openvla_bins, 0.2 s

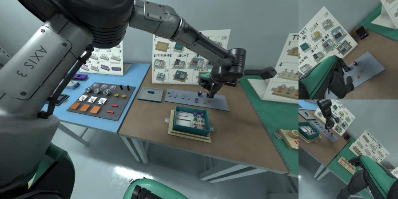R 484 135 82, 8 69 72, 15 -72 67, 96, tips 15 -12 123, 21 106 124, 4 106 125, -13 107 122, -28 104 102. L 283 -28 473, 7 70 71, -28 70 -66, 6, tips 18 -31 106, 18 -62 107, 6 -44 74, -10 -40 66, -21 -39 59. Base. Camera 424, -8 -69 -72

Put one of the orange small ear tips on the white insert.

128 128 128 128 128 128 255 128 128 128 128 128 128 128 128 128 128 128 128 128 128 128 131 141 144 128 127 125 16 128 128 128 128 128 128 128 128 128 128 128 128 128 128 128 128 128 128
